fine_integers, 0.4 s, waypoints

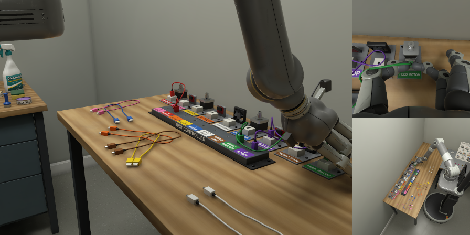R 638 -376 48, 69 -9 -72, -11 -99 1, 4, tips 0 -16 158, 30 95 176, 0 12 160, -30 95 176. Base. Camera -84 -749 378, 57 76 -31, 80 -60 -1
63796,-37647,4763,28562,-1549,11623,448,0,-1609,15808,3034,9527,17604,0,1169,16043,-3034,9544,17556,0,0,0

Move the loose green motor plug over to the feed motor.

64176,-37658,4035,28620,-1595,11543,0,0,1046,13891,3034,9487,17622,0,-2809,12577,-3034,9572,17514,7,0,5
